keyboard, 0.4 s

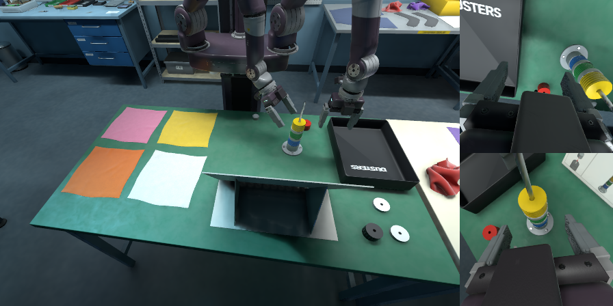R 209 549 655, 56 70 -45, -62 0 -79, 94. L 376 534 587, 0 100 0, -99 0 14, 94. Base. Camera 1503, -3 76 65, 100 4 0

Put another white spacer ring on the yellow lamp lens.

R> a9 r1 w1
